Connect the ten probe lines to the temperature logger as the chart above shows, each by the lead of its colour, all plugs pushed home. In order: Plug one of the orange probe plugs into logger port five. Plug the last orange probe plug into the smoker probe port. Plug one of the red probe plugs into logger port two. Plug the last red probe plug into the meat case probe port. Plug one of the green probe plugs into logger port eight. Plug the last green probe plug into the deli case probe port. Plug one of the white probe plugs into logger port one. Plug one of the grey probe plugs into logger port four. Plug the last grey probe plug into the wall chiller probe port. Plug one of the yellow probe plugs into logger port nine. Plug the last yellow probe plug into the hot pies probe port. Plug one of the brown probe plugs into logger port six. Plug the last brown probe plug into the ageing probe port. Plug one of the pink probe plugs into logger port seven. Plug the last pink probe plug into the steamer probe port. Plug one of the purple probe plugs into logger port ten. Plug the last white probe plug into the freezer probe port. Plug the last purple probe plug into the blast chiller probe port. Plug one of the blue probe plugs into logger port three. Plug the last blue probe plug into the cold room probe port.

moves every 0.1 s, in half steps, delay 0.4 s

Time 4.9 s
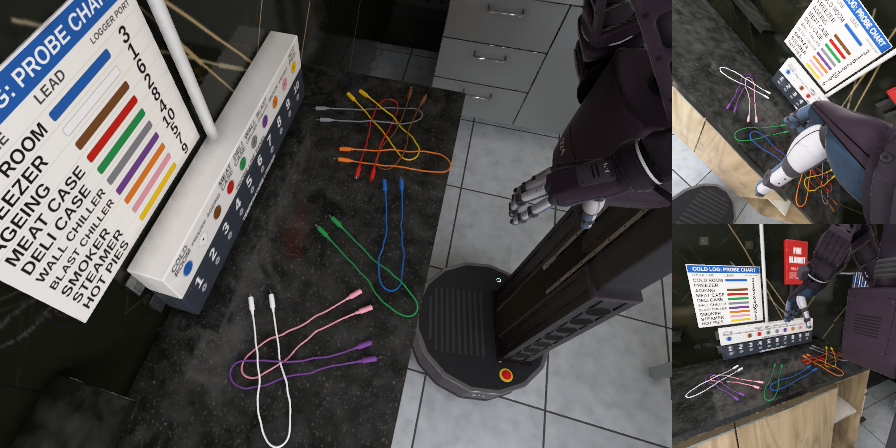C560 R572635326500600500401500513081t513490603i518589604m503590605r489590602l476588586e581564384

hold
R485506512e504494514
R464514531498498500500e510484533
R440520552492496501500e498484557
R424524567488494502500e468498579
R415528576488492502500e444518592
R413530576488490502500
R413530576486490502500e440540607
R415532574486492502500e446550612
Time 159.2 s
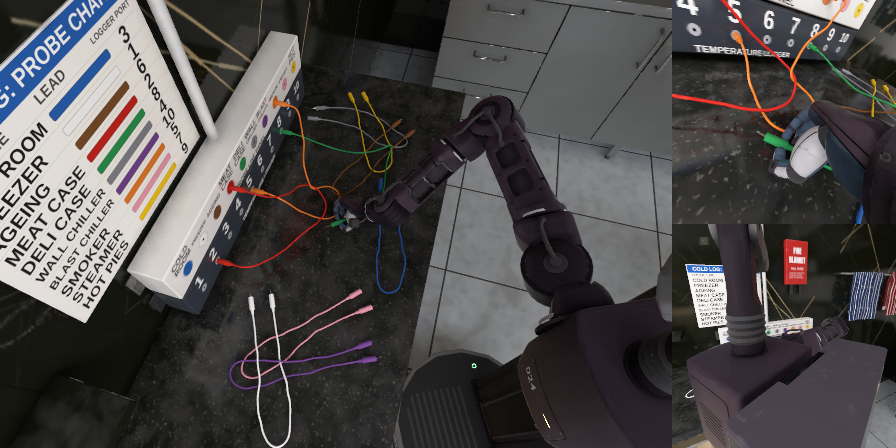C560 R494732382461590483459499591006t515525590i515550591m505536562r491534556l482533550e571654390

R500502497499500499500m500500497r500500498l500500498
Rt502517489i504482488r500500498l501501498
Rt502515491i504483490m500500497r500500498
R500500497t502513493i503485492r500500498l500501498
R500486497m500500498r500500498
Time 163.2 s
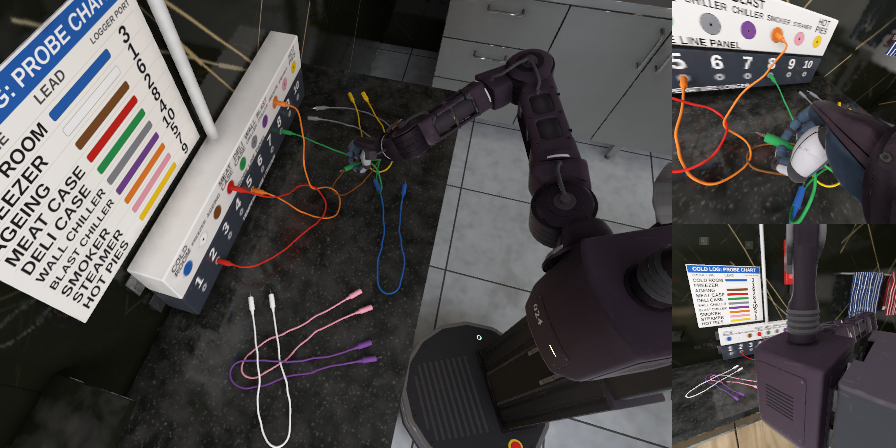C560 R503708408461591482459500591001t514529590i515548592m505538553r492535547l482535543e591649416

R463474480473524490500
R465474478472526491500t502509496i502491495
R465474478472526491500t501511495i501489494
R465476478475524494500t502512494i501488493
R472482483479520495500t502513493i501487492
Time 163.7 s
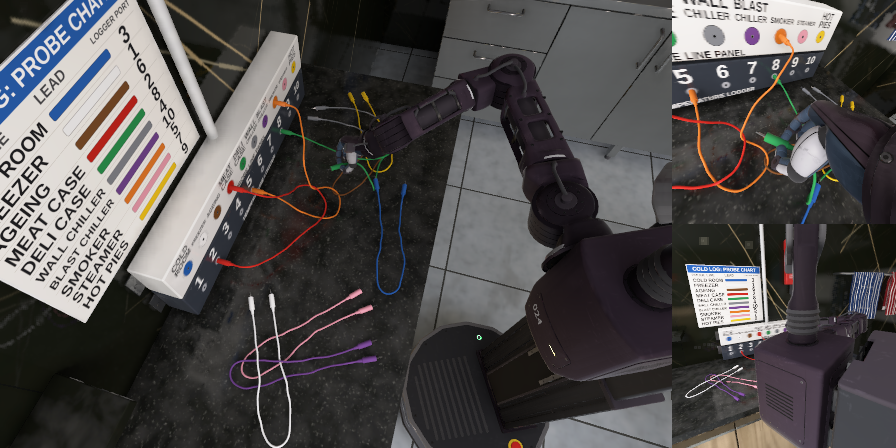C560 R494702403464590475470514594001t515529590i516548592m505538553r492535547l482535543e582651416

R479486487484514498500t503515492i501486491
R485488490487510498500
R487488490489510500500t502511495i502490495r499501500e482500496
R485484490486512500500t501507497i501494497
R478480486480518500500
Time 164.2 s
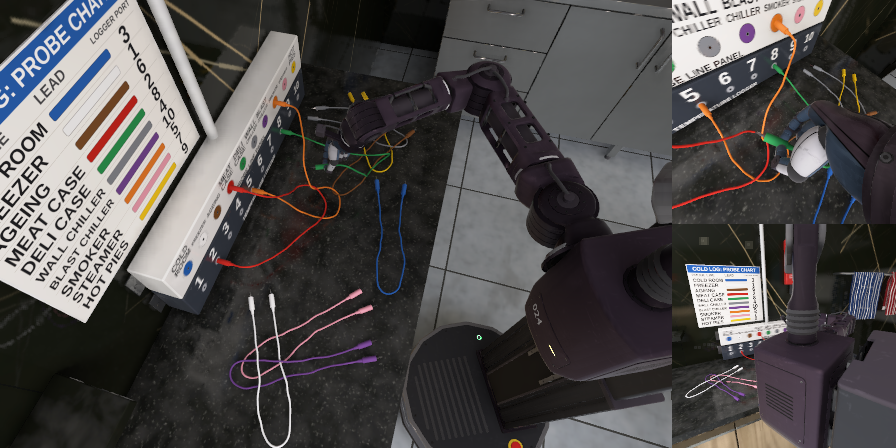C560 R486696398463585463490536593001t515529590i515547592m505538553r492535547l482535543e570654414

R469476480475522500500
R465474478472524500500i501493496
R463476480470524501500t501509496i502491495e468494487
R461478483472526502500t501507497i501493496
R456484484472524505500t502509496i502491495
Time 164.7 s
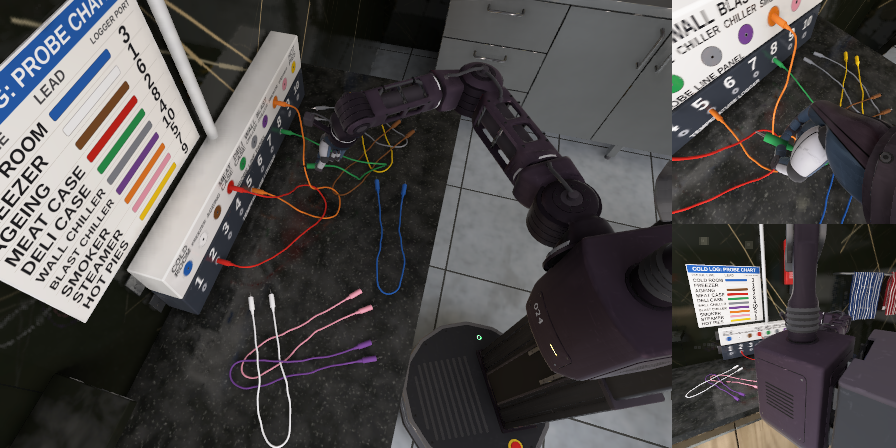C560 R481692395458580456502549587001t515529590i515548592m505538553r491536547l482535543e565653413

R445492489476522507500t502510495i502490494
R434502495480518505500t502512494i503489493
R431514503t501513493i502487492
R436522509t502514492i503486491
R449524511
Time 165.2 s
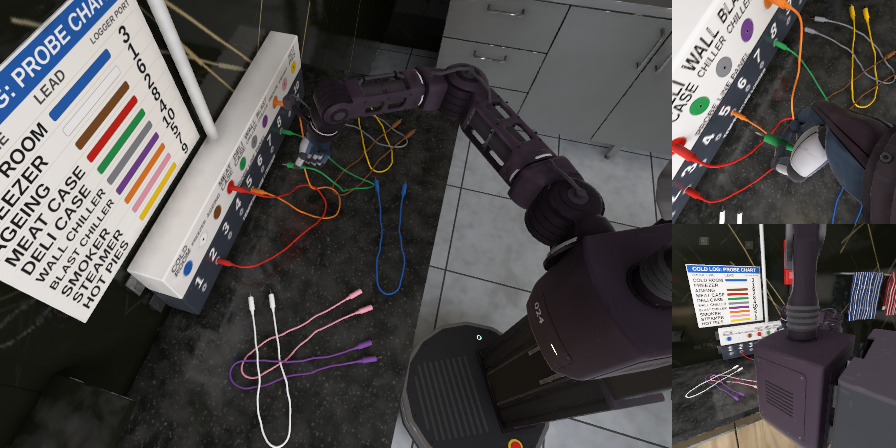C560 R470687391446566447517570570001t515529590i516548592m505538553r491536547l482535543e557651409

R465518509
R483510505
hold
Rt501510495i501490495
Rt501507497i501493497
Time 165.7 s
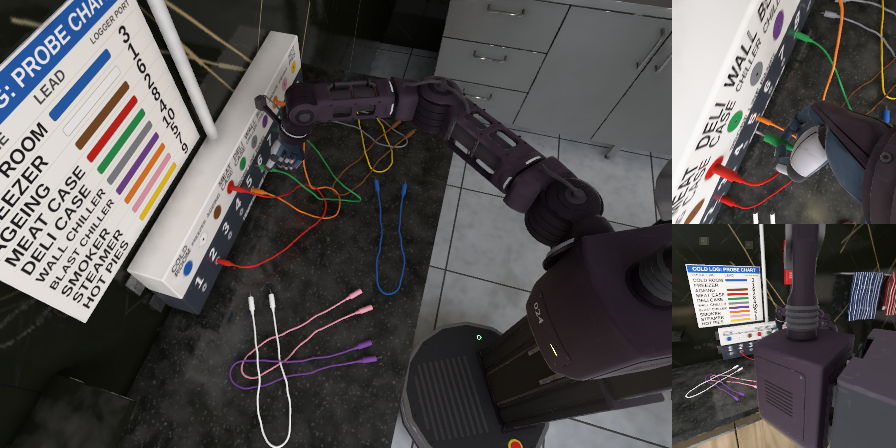C560 R454691393443562446520574564001t515529590i516548592m505538553r491536547l482535543e544652402

hold
hold
hold
hold
hold
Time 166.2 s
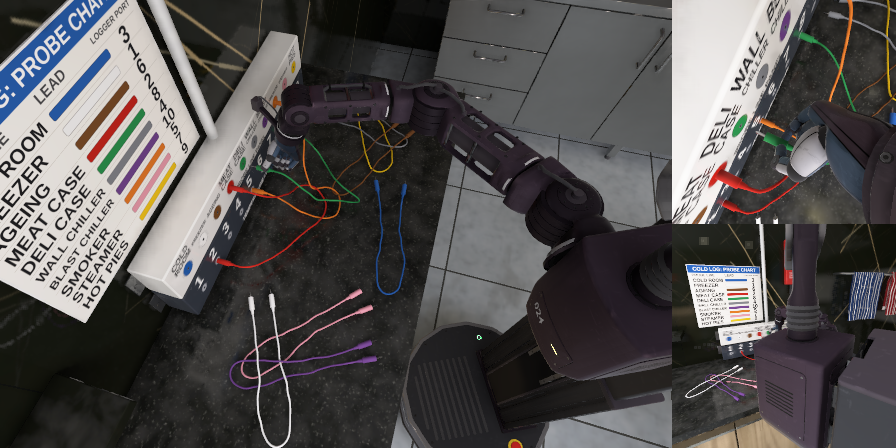C560 R453692393442562447520574564001t515529590i515548592m505538553r491536547l482535543e542653401

R503496497
hold
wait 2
R497498500
R492498500
R489496500499502499500
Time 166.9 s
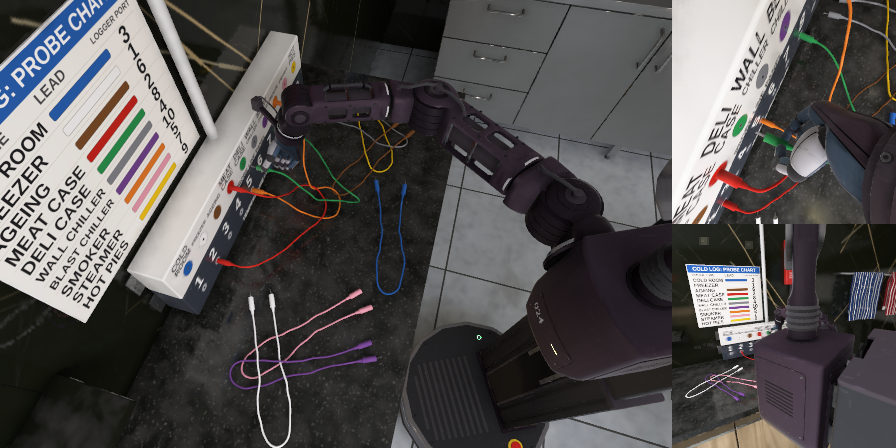C560 R453692393442562447520574564001t515529591i516548592m505538553r491536547l482535543e542653401

R489496500
hold
R499498499
hold
hold
hold
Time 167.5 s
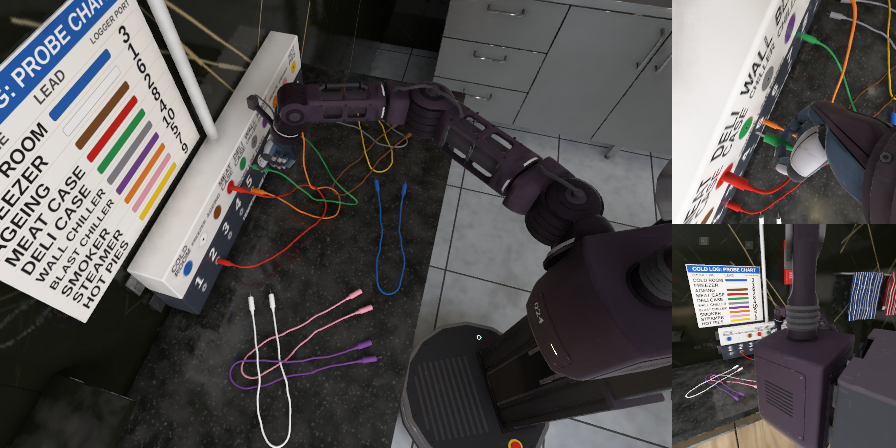C560 R451691394442562447521574564001t515529591i516548592m505538553r491536547l482535543e539652399

R499500499501500501500
R497500500
R494500500
R493498501
R493498501
R493498501
R494498500
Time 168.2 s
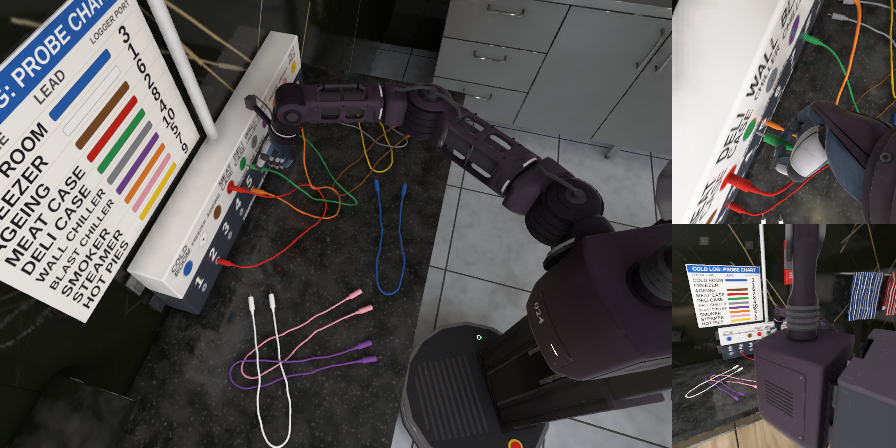C560 R450692394442562447521574564001t515529591i516548592m505538553r491536547l482535543e538653398

R494498500
hold
R499498499
Rt502508496i502491494
Rt502509495i502490493
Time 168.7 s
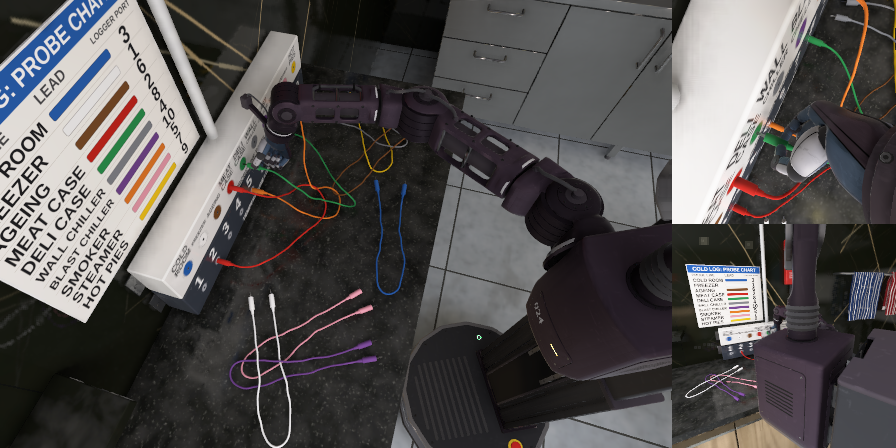C560 R447692395442562447521574564001t515529591i516548592m505538553r491536547l482535543e536652396

Rt502511495i502488493
Rt502512494i501487492
Rt502514493i502486491
Rt502512494i502488493
Rt502514493i503487492
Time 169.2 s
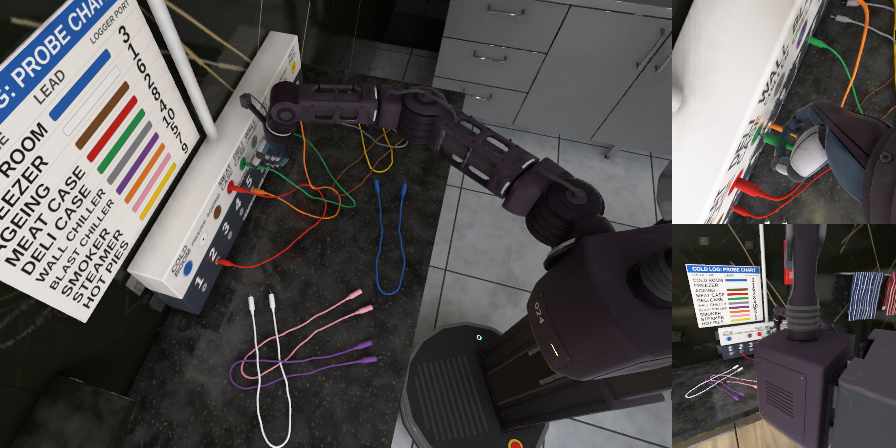C560 R447692395442562447521574564001t515529590i517548592m505538553r491536547l482535543e535652395

hold
Rt503517490i503483488
R497498497500504503500t503513493i503487492
R494498497501512507500t502510495i502490494
R490496498503516506500t502511494i502489493
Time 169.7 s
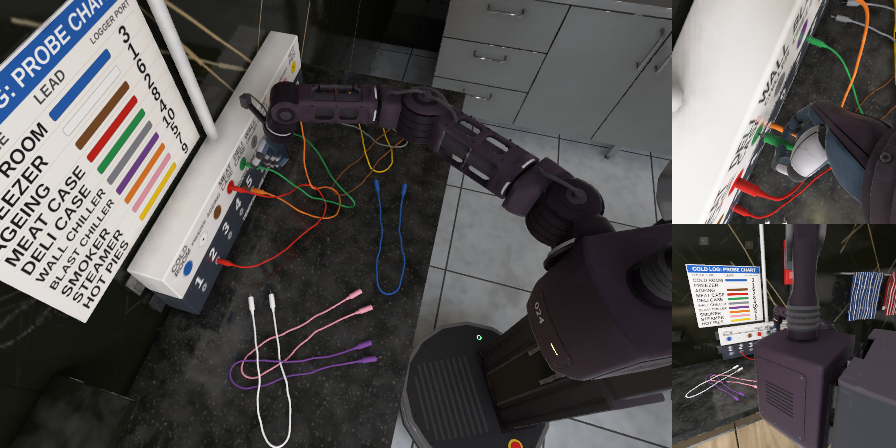C560 R447692395442562447521574564001t515529590i516548592m505538553r491536547l482535543e535652395

R486496500501512501500t503513493i503487492
R483498500t503515492i503485490
R483498500499502499500t503517490i502482487
R483498503500502497500t505519489i505481487
R482498501t506520487i505480485
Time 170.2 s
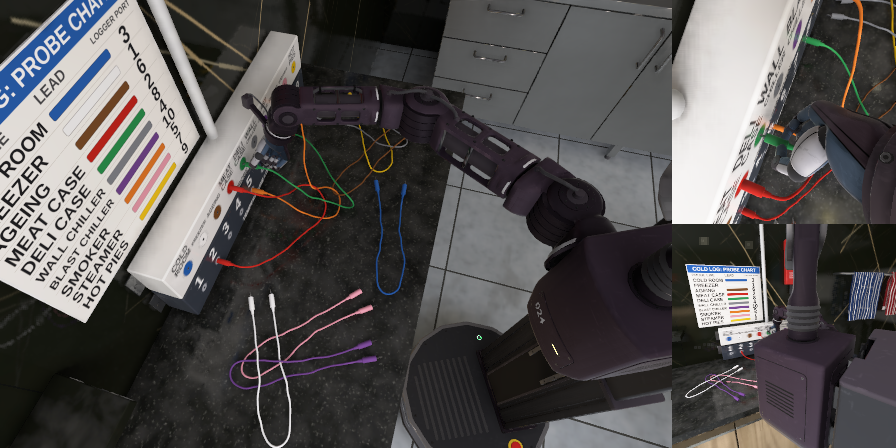C560 R446691395436561452523574563001t515530590i517548592m505538553r491536547l482535543e536653396

R482500501
Rt505520487
hold
hold
hold
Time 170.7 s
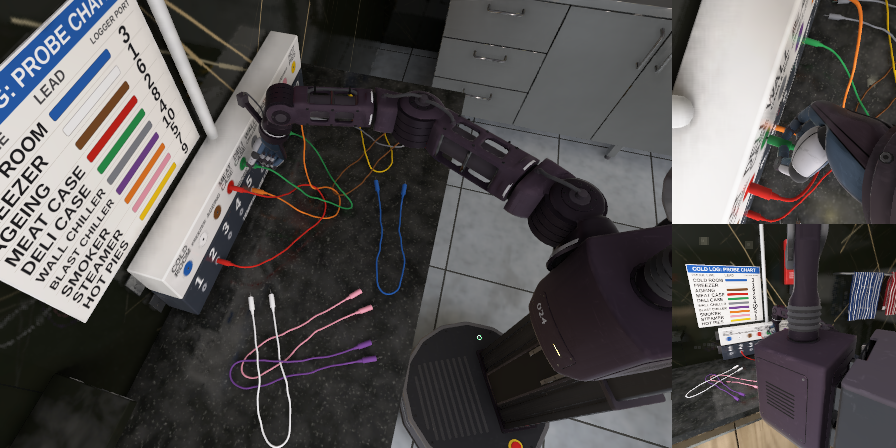C560 R444691396437562454526574562000t512530590i515549592m505538553r491536547l482535543e532652392

hold
R496498496t503511494i502488493
R499498496t500499500i500499500
R499498496t500498500i499502500
R500498494t500495500i497504499
Rt501491501i498509499m500499502r500500501l500500501
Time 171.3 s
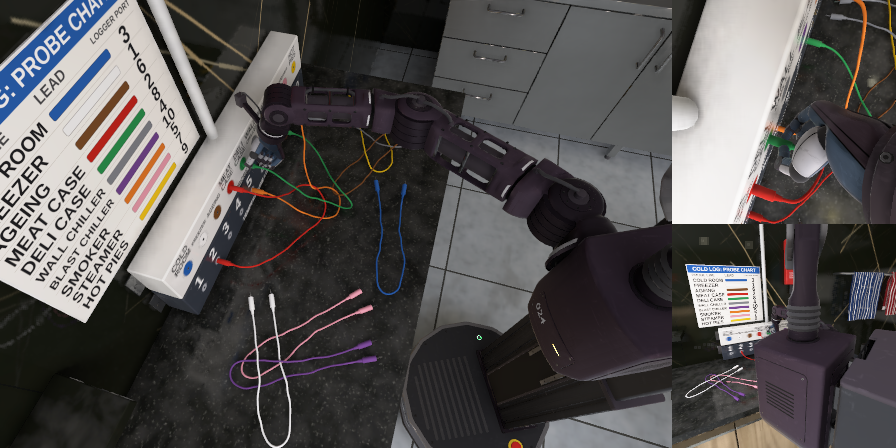C560 R443691396436562454526574562000t512531590i515549592m505538553r491536547l482535543e532652392

R506496497t501492502i498508499m500499506r500500503l500498504
R518486507t502496500i499505499m500498506r500499503l500499503
R534472515504500499500i500501500m500500506r500498505l501498504
R558458508513500496500i500499500m500500504r500498504l500500502
R576450493518500493500t501500500m500501503r500500503e562460546
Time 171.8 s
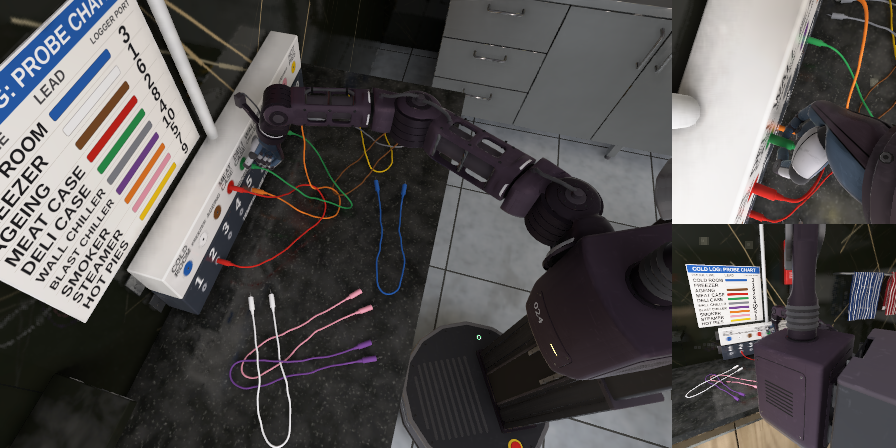C560 R443691396436561453526574562008t512525590i515554592m505537553r491536547l482535543e532652393

R585452476520500492500i500499500r500500502l500500501e563438542
R581460466517500492500e558436530
R567472468510500493500l501500501e548450520
R551480475r500500501l501500501e535462513
R530490485e521480507
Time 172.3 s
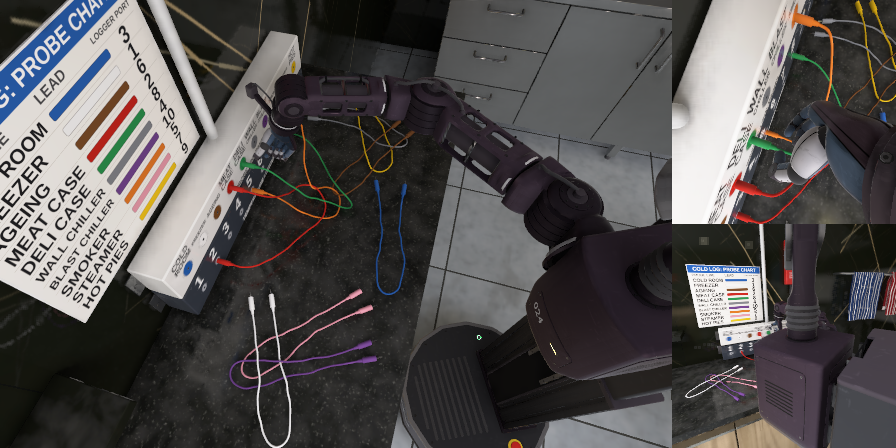C560 R453684397438566459528568568013t514521590i514558591m505536561r491534553l481534548e541648400

hold
Rl500499501
hold
hold
R503498497
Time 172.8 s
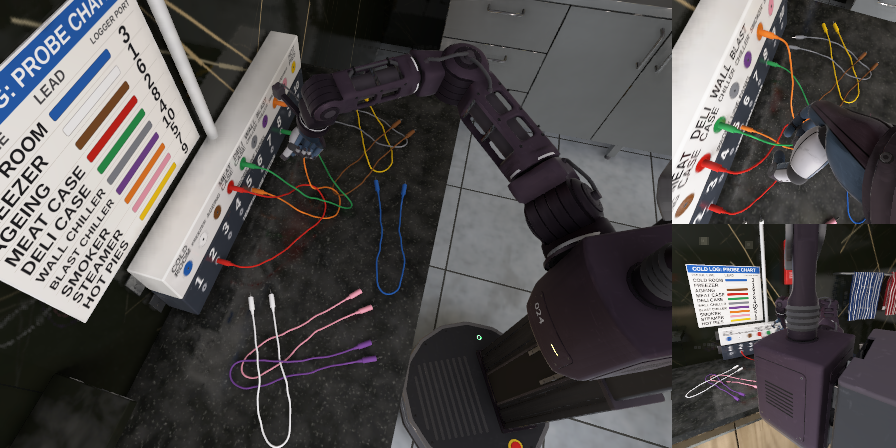C560 R468677391440572464530562573013t514521590i514557592m505537562r491534555l482533549e552637405

hold
hold
hold
B502502503
B507508511
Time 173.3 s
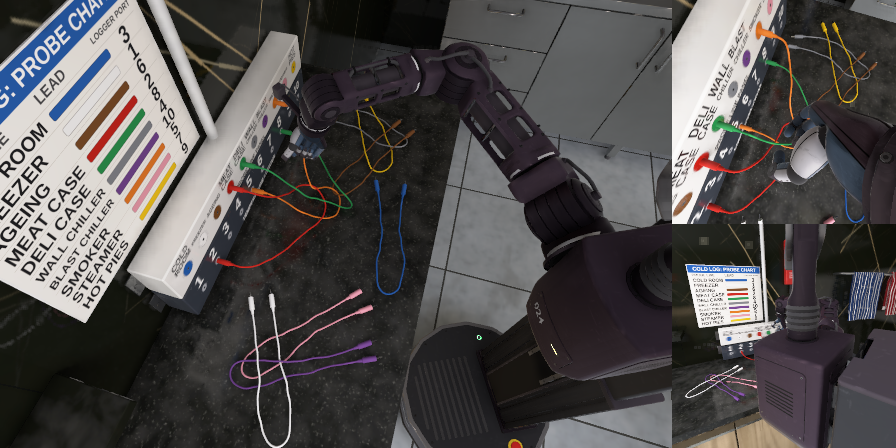C560 R468677391441572464531562573013t514521590i514557592m505537562r491534555l482532550e552637405

B514518522
B522528534
B529537545
B534544554
B537550561
B540554565
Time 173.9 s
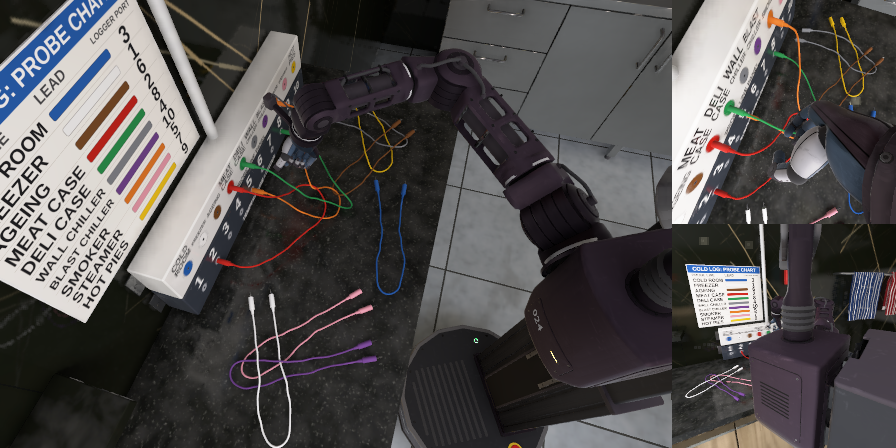C560 R463677381442571461527562573013t514521590i514557592m505537562r491534555l482532550e547637400

B540555567
B541555567
B538552564
B536548559
B531541551
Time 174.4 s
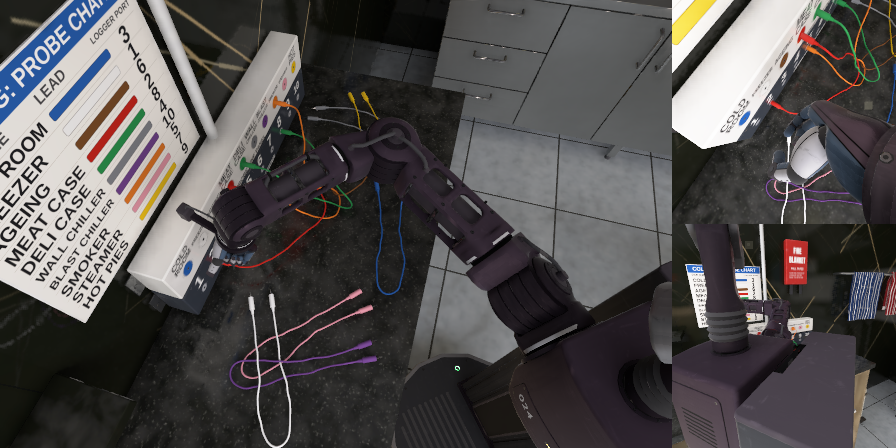C560 R436677320451572450512562578013t514521590i514557592m505537562r491534555l482532550e517636360

B526534542
B519525530
B512515518
hold
hold
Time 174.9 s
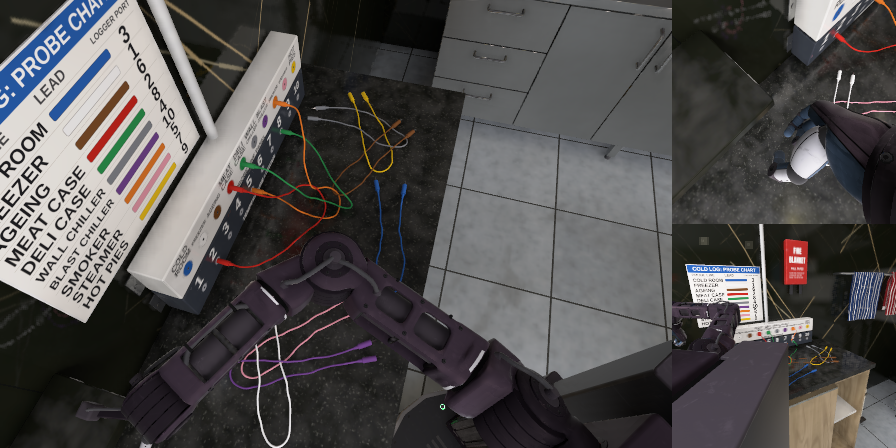C560 R422677254463572442495561579013t514521590i514557592m505537562r491534555l482532550e493637309

hold
hold
hold
hold
hold
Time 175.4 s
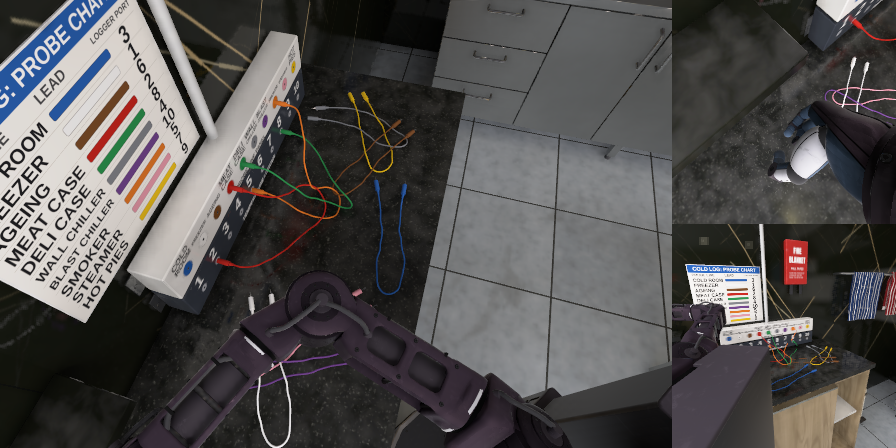C560 R422677241465572440492562578013t514521590i514557592m505537562r491534555l482532550e489637294

hold
hold
hold
hold
R501494496501500502500
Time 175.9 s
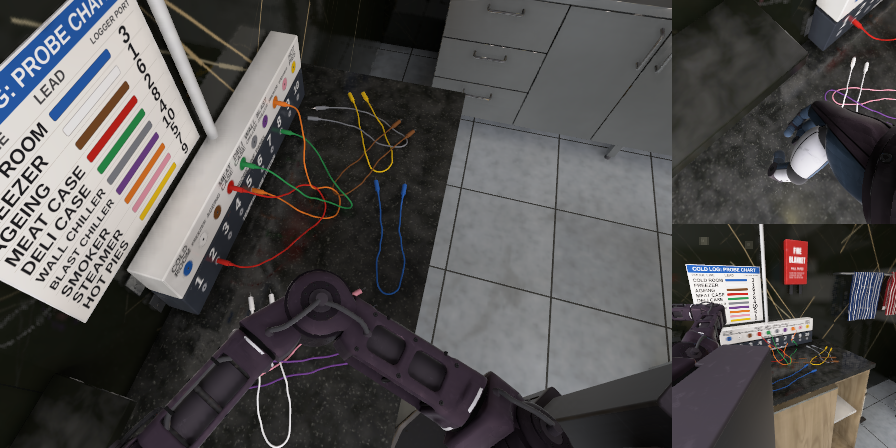C560 R422677241465572440492562578013t514521590i514557592m505537562r491534555l482532550e488637294

R492480492500498508500
R481454484498494517500
R470424475497492528500
R461388465497490540500e496486487
R457356456495488551500e495482481
R460326453494488560500e494476477
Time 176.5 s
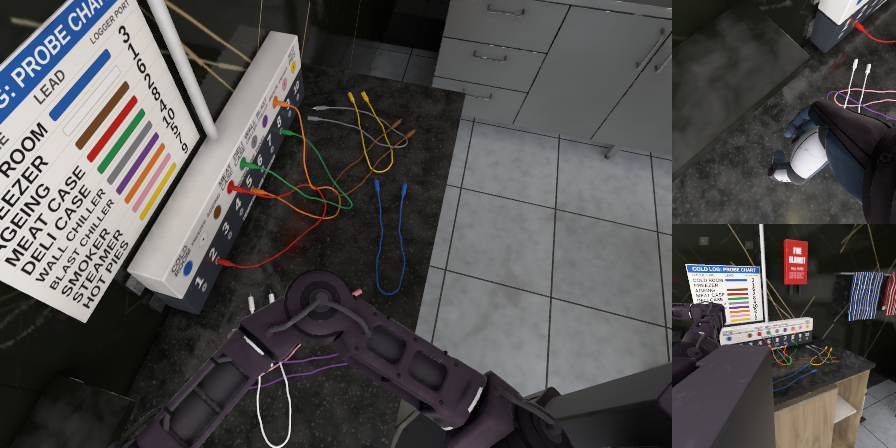C560 R420675240463571439489561578013t514521590i514557592m505537562r491534555l482532550e488636294

R470292452491488571500e495470474
R488264456488490578500e496468472
R511242464487492582500e497466468
R535226478484494585500e499464467
R560226498482498584500e501464465
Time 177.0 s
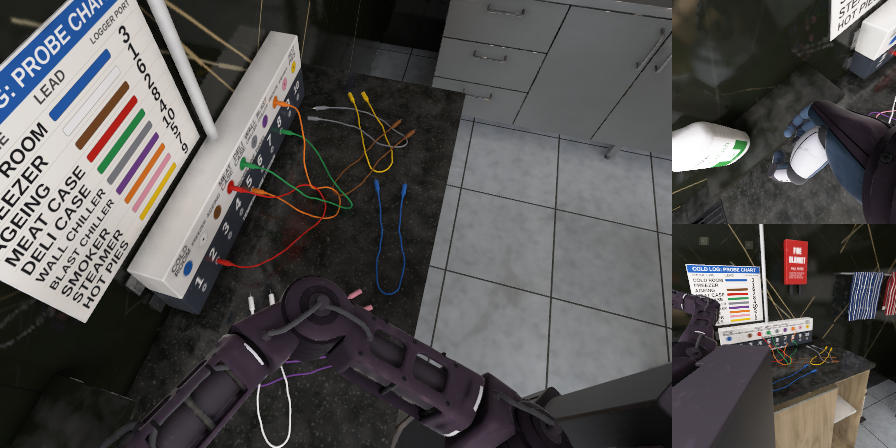C560 R409640230445549432457553573013t514521590i514557592m505537562r491534555l482532550e487631289

R583230521477504583500e502464462
R602246545474508580500e502466462
R614268568471512576500e502468462
R618300590467516567500e505470465
R615332607465520560500e507472465
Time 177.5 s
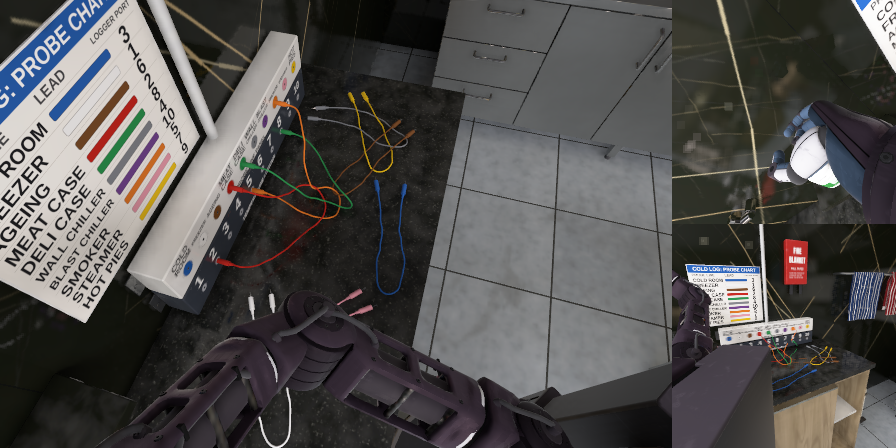C560 R415573225433496426427520565013t514521590i514557592m505537562r491534555l482532550e487622280

R602370615466520549500e505476467
R587400619466520541500e505480467
R569430616467520530500e506482469
R552454606469520521500e505484472
R538472593471518516500e504486476
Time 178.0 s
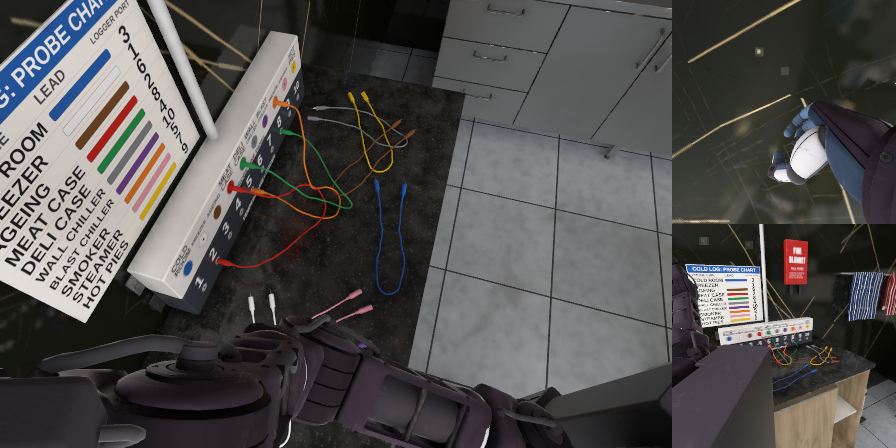C560 R443520246443442442431496572013t514521590i514557592m505537562r491534555l482532550e488612271

R524486579476514511500e502490479
R516494564481512505500e503492481
R507498548484510502500e504492484
R505500532488506501500e503496489
R503500518
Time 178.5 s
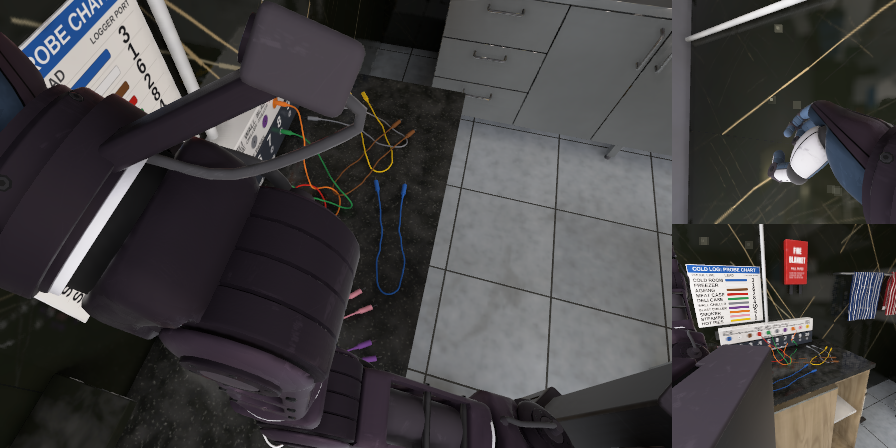C560 R457505274450419468444502583013t514521590i514557592m505537562r491534555l482532550e490608264

R504500505498502501500
hold
hold
hold
hold
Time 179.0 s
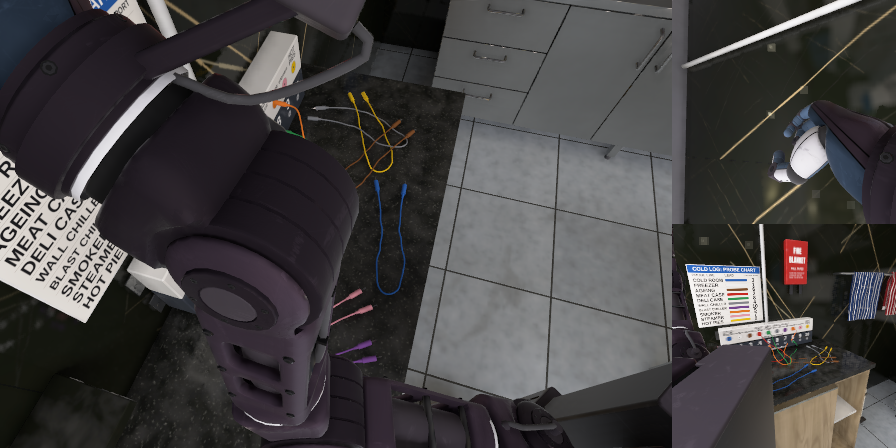C560 R458505284450416479448510585013t514521590i514557592m505537562r491534555l482532550e491606260

hold
R503500495
hold
hold
R503498497
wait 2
R504500499
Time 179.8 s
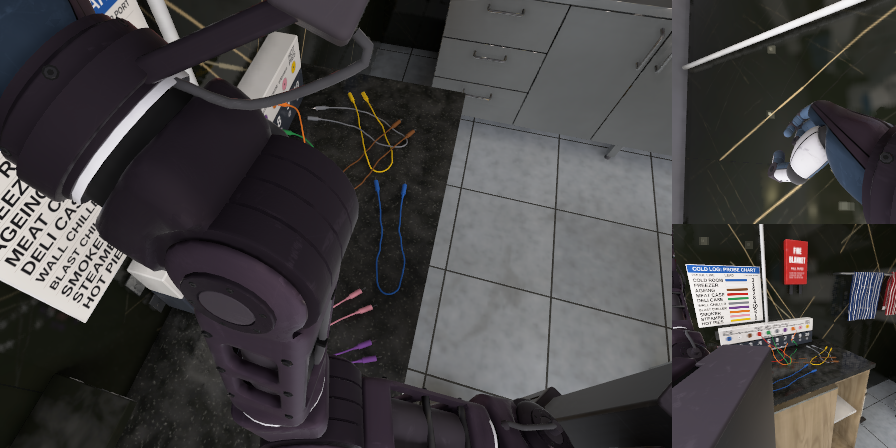C560 R458505284450416480449510585013t514521590i514557592m505537562r491534555l482532550e490606260

R507502504498502501500
R512504513494506500500e498500492
R515508525490510501500e497500482
R520516534487516499500e496502476
R520530549482520497500e495506474
R518546564475524490500e495506468
R511568576467526486500e493508460
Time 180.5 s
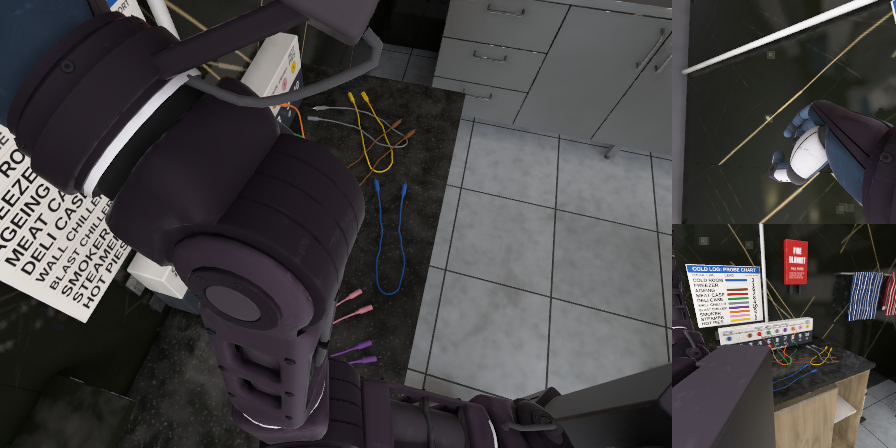C560 R459506286450415483451512586013t514521590i514557592m505537562r491534555l482532550e490606260

R501592585463528479500e494510456
R489622586458530468500e493514452
R477654583453530457500e494518448
R467686576450528445500e493520446
R460716559448526433500e495524443
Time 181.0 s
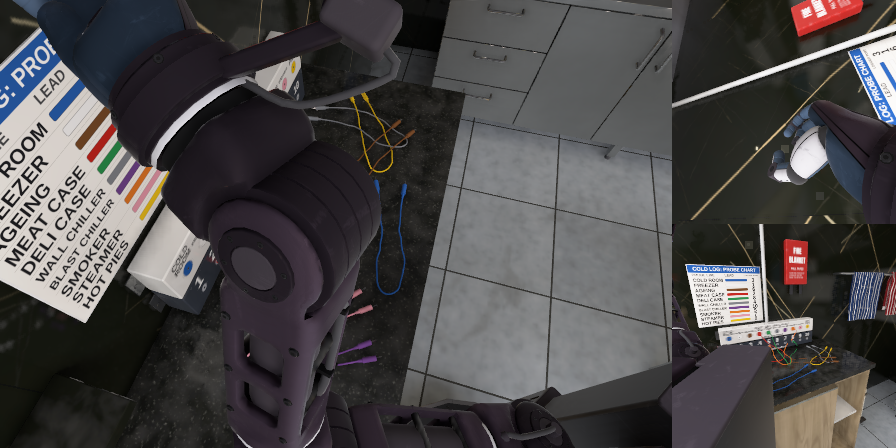C560 R462518303443419510470533589013t514521590i514557592m505537562r491534555l482532550e489607252

R461742538449522421500e495530443
R463764516450518410500e494536448
R473768501454512403500e491540459
R485764490460508399500e486546473
R496744487465502402500e482548488
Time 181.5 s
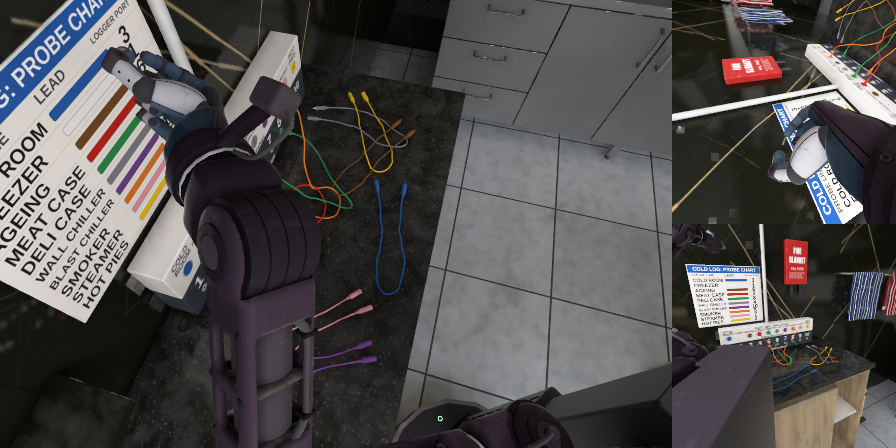C560 R454565323423463551514569571013t514521590i514557592m505537562r491534555l482532550e487613238

R508724485468500407500e479550500
R520702488472498414500e479548508
R528674488475496424500e480546516
R530646490477494434500e482544517
R532616489481494445500e484542517
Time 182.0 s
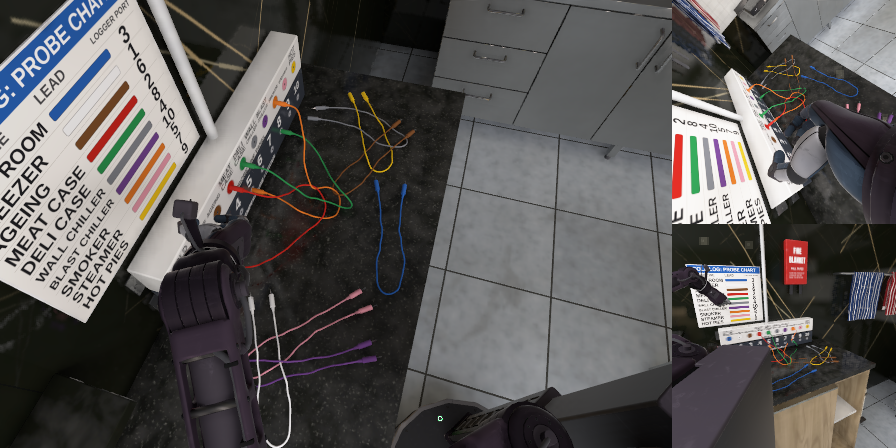C560 R449632323432547556573550547013t514521590i514557592m505537562r491534555l482532550e484624228

R528588490486496458500e489530513
R525564491490496470500e492522510
R517540493493498481500e494512510
R512518497495500491500
hold
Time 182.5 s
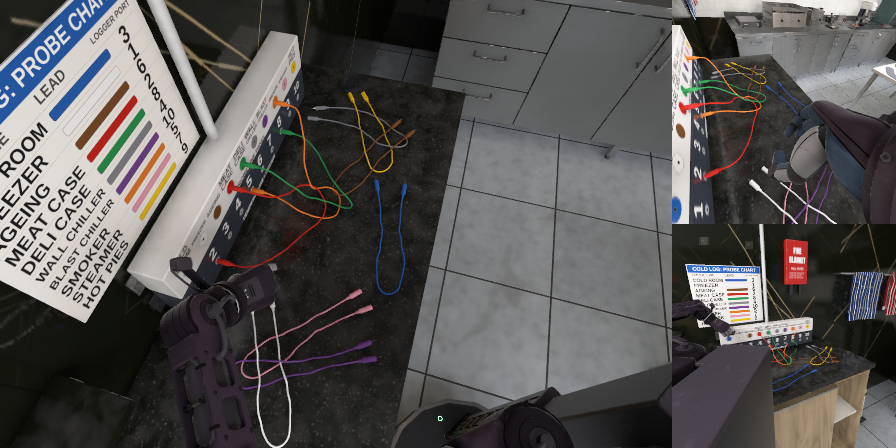C560 R456673320471586542589509544013t514521590i514557592m505537562r491534555l482532550e480636230

hold
hold
R502498499
hold
R501498502
hold
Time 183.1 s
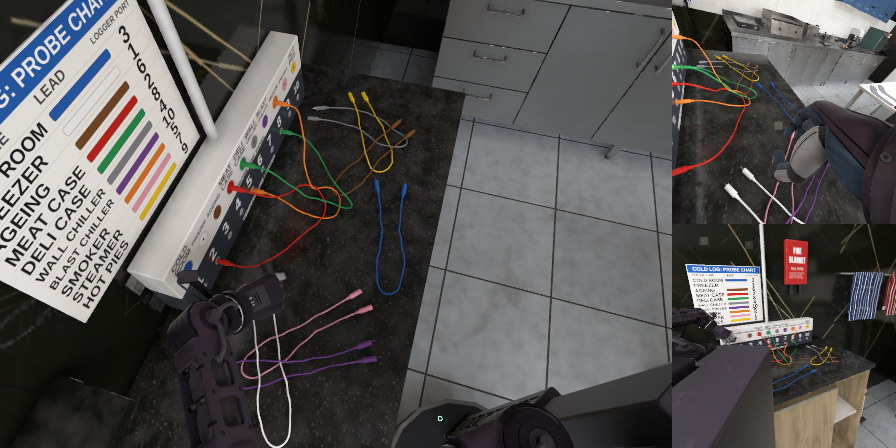C560 R459680319481591538589500545013t514521590i514557592m505537562r491534555l482532550e479639231

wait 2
R498514501
R494528502
R493534504
R495526504
R499514502
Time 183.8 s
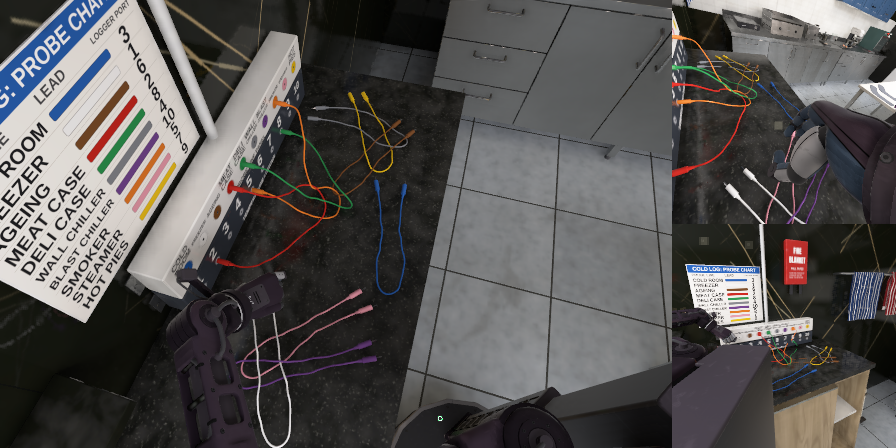C560 R459680320481591538589500545013t514521590i514557592m505537562r491534555l482532550e479639231

R502504499
hold
hold
hold
R489524505500498500500
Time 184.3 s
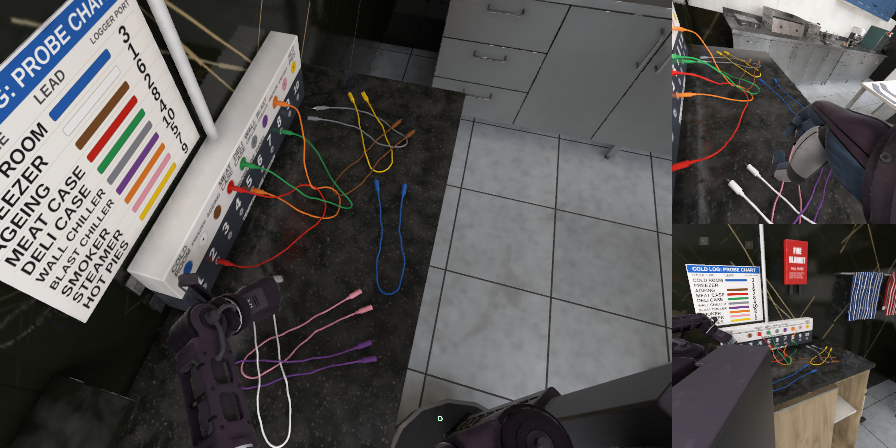C560 R457687321481591538589500545013t514521590i514557592m505537562r491534555l482532550e478644233

R475550513e491532527
R462576521500496500500e490546538
R454588523500494500500
R456596522500494500500
R460598519500494500500e500566552
R475596513501494502500e502558543
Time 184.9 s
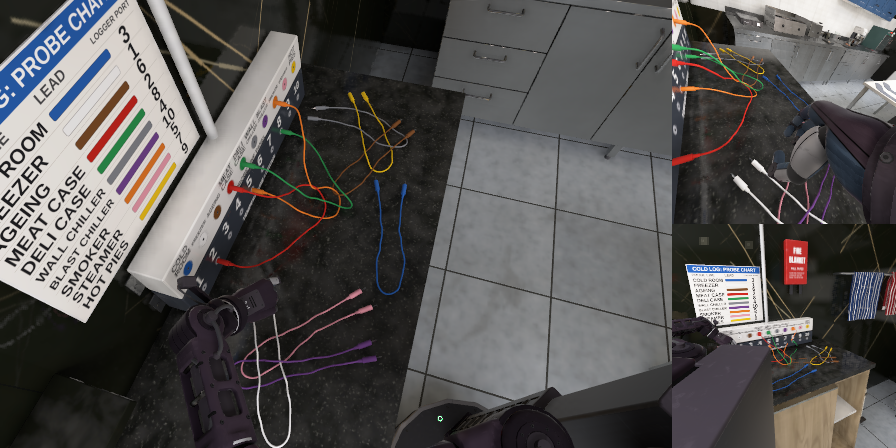C560 R453694322481591537589500546013t514521590i514557592m505537562r491534555l482532550e477647235

R489590505501494502500
R500578500
R504562499
R504548499
R504532499
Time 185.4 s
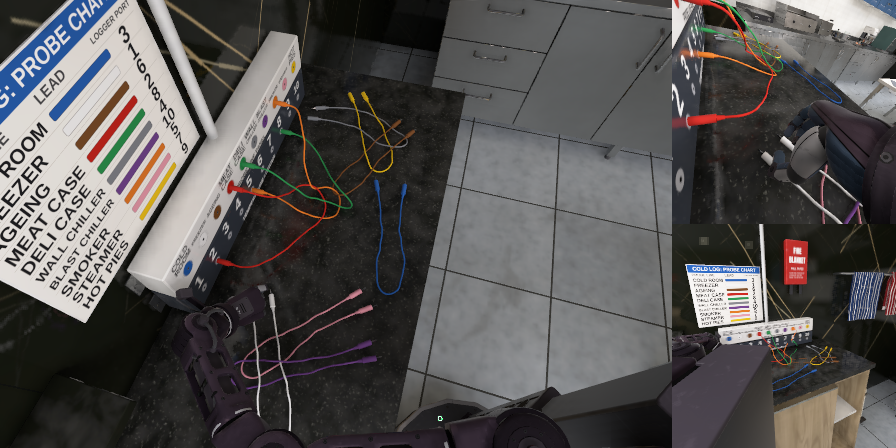C560 R444718327479591537587499550013t514521590i514557592m505537562r491534555l482532550e476663247

R501516498
R502504499
R502502499
hold
Rt499500501
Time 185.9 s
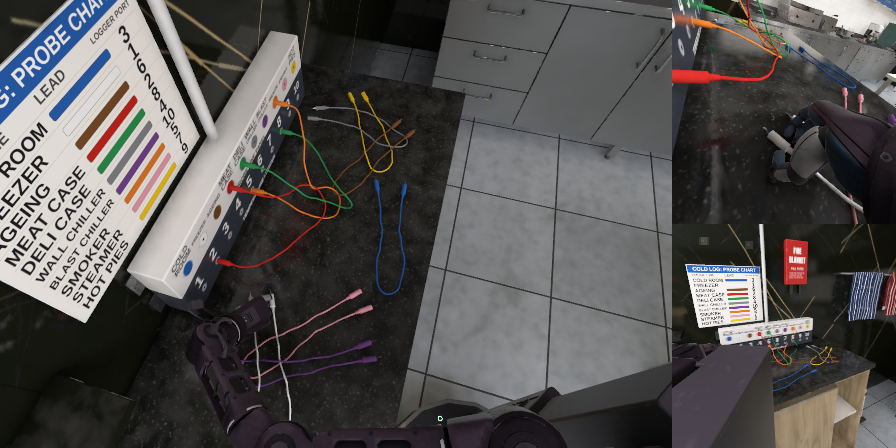C560 R444732327479590537586499551013t515521590i514557591m505537562r491534555l482532550e477673250

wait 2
Rt499505501i500496501
Rt500505500
Ri501495500
Ri501495500
Ri500495500
Rt499497500i499500500
Rt500506497i501493496m500500499r500500499l501501499
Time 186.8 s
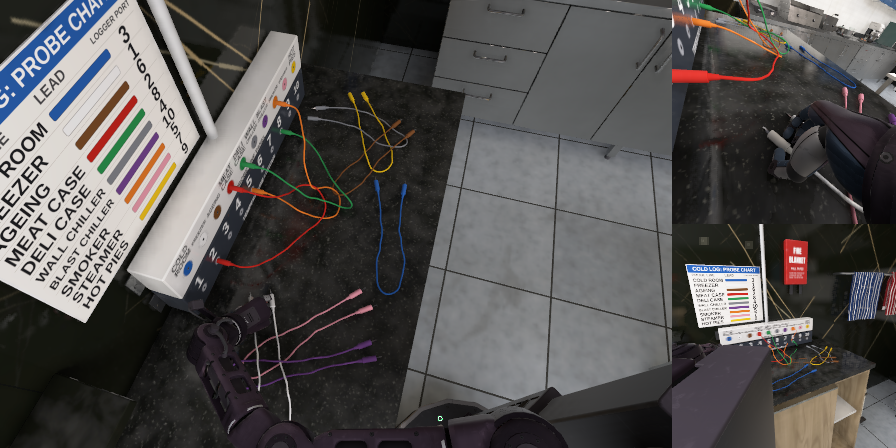C560 R444732327478591537586500551008t515525590i515554591m505537562r491534555l482532550e477673251

Rt501515492i503486491m500500497r500500497l501500498
Rt502521489i504482488l501500498
Rt502518491m500500497l501500498
Rt503519490i504482488m500500497r500500498l501500498
Ri504482488r500500498l500500498
